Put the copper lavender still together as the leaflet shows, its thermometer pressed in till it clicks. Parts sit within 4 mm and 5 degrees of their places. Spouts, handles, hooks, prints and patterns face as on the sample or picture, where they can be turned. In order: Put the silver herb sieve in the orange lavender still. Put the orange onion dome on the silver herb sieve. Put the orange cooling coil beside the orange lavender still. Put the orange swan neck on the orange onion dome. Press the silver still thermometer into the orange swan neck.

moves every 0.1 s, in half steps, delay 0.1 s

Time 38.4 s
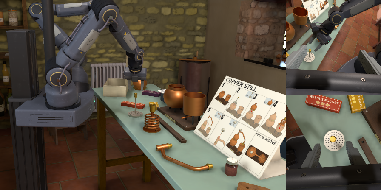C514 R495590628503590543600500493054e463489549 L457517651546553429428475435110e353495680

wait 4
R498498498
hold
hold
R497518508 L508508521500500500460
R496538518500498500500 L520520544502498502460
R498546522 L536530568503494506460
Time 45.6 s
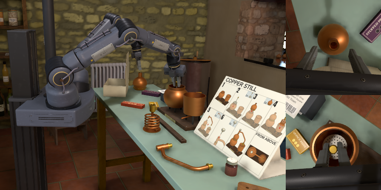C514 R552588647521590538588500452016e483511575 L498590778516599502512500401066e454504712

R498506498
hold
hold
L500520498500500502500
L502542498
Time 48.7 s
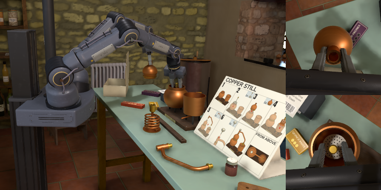C514 R552588646521590538588500452034e482510574 L520576759515599500498500400028e460500700

R477434466500502500500 L545456408500518498500
R463448444500506500500 L541458407500516500500
R449468421500510500500e458440432 L540460401500516500500
R443492406500514500500e453444425 L533462403498516500500
R439500402500516500500 L532464401498516500500
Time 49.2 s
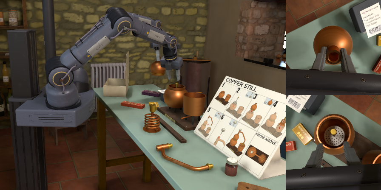C514 R543576633523590537585500447057e472495560 L532565734515599498483500401028e460493689

R437506402500516500500 L530464400500516500500
R437510402500514500500e438454454 L528466398500516500500
R439514404500514500500 L524468400500516500500
R441514404500514502500 L522470398500516498500
R441518402500516502500 L520470397500516498500
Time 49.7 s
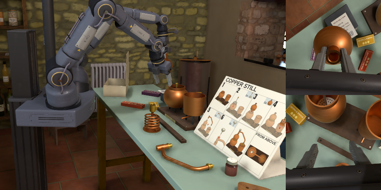C514 R528578607529590534577500436066e455484546 L540557708514599495469500405028e460489679

R439520402500516500500 L520470393498518500500
R441524404500514500500 L518474393498518500500
R446530410498514500500 L518476395500516500500
R459536430498510500500 L516478395500516500500
R478538460500506500500 L516480395500516500500
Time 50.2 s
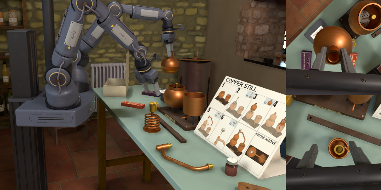C514 R513585583533590529567499426066e443480537 L545551680513599493454500411028e461488669

R492532481 L516484395500516500500
R497516494 L516488395500516500500
L516498399498514498500
L515514407498510498500
L513528425500508500500
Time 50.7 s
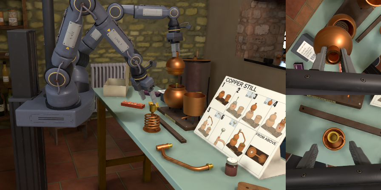C514 R512590579533590529566500425066e444481536 L550549653513599491443500418028e465491658

L508536459
L504530484
L498514498
hold
hold
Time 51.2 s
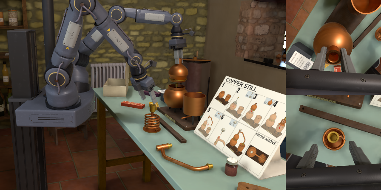C514 R512590579533590529566500425066e444481536 L552556645512599491441500420028e467493655

hold
hold
L498498502
R500500502 L498498504
R500500504 L497498506
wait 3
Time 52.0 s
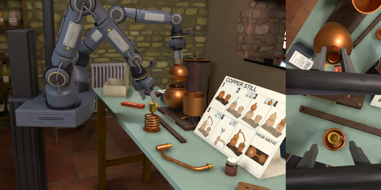C514 R512590579533590529566500425066e445481536 L552556645512599491441500420028e467493655

L494512497
L492526497498500498500
L492530497
L496526500
L496524500
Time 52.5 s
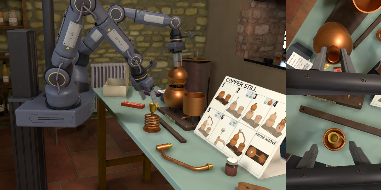C514 R512590579533590529566500425066e445481536 L552561645513599490441500420028e466493656

L498520502
L498516502
L498520500
L498520500
hold
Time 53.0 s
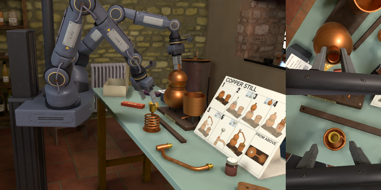C514 R511590580533590529566500425066e445481536 L551564645514598489440500420028e466492656

hold
hold
L498502502
L496488502
L496492504
L494504501
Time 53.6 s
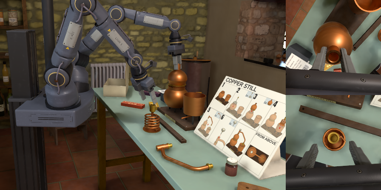C514 R512590579533590529566500425066e445481536 L552563645513599490441500420028e466493656

L494516501
L498518500
L498510500
hold
L496500502500500500500
